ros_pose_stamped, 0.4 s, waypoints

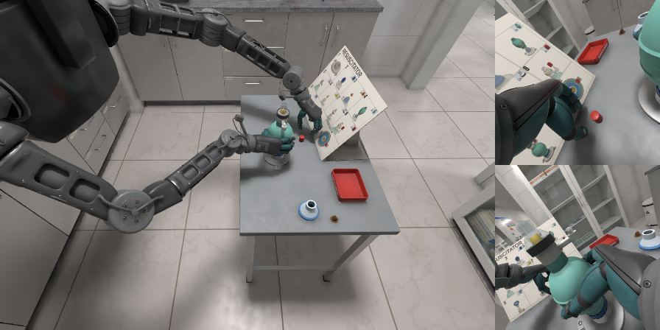R 580 211 117, 31 86 -40, 94 -33 0, 86, tips 15 -5 125, 22 98 127, 4 94 126, -13 93 123. L 685 346 48, 0 0 -100, -92 40 0, 38, tips 15 -20 125, 24 -73 125, 6 -73 126, -10 -40 66. Base. Camera 587 -448 748, -12 61 -78, 98 20 0
right_pose: {position: {x: 0.5798, y: 0.2108, z: 0.1174}, orientation: {x: -0.684, y: -0.484, z: -0.446, w: 0.314}}
right_gripper: {position: 0.0860}
right_thumb: {thumb_x: 0.0150, thumb_y: -0.0051, thumb_z: 0.1245}
right_index: {index_x: 0.0216, index_y: 0.0979, index_z: 0.1267}
right_middle: {middle_x: 0.0043, middle_y: 0.0938, middle_z: 0.1264}
right_ring: {ring_x: -0.0125, ring_y: 0.0927, ring_z: 0.1228}
left_pose: {position: {x: 0.6855, y: 0.3457, z: 0.0478}, orientation: {x: -0.548, y: 0.836, z: -0.001, w: 0.000}}
left_gripper: {position: 0.0377}
left_thumb: {thumb_x: 0.0153, thumb_y: -0.0204, thumb_z: 0.1246}
left_index: {index_x: 0.0237, index_y: -0.0734, index_z: 0.1254}
left_middle: {middle_x: 0.0059, middle_y: -0.0729, middle_z: 0.1257}
left_ring: {ring_x: -0.0095, ring_y: -0.0399, ring_z: 0.0664}
base: {forward: 0.0000, left: 0.0000, turn_left: 0.000}

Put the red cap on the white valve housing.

right_pose: {position: {x: 0.5796, y: 0.2113, z: 0.1168}, orientation: {x: -0.684, y: -0.484, z: -0.446, w: 0.315}}
right_gripper: {position: 0.0714}
right_thumb: {thumb_x: 0.0140, thumb_y: 0.0172, thumb_z: 0.1265}
right_index: {index_x: 0.0217, index_y: 0.0937, index_z: 0.1277}
right_middle: {middle_x: 0.0039, middle_y: 0.0842, middle_z: 0.1254}
right_ring: {ring_x: -0.0124, ring_y: 0.0891, ring_z: 0.1230}
left_pose: {position: {x: 0.6746, y: 0.3227, z: 0.0384}, orientation: {x: -0.548, y: 0.837, z: 0.000, w: 0.002}}
left_gripper: {position: 0.0379}
left_thumb: {thumb_x: 0.0154, thumb_y: -0.0204, thumb_z: 0.1247}
left_index: {index_x: 0.0237, index_y: -0.0732, index_z: 0.1256}
left_middle: {middle_x: 0.0059, middle_y: -0.0725, middle_z: 0.1257}
left_ring: {ring_x: -0.0095, ring_y: -0.0399, ring_z: 0.0665}
base: {forward: 0.0000, left: 0.0001, turn_left: 0.000}
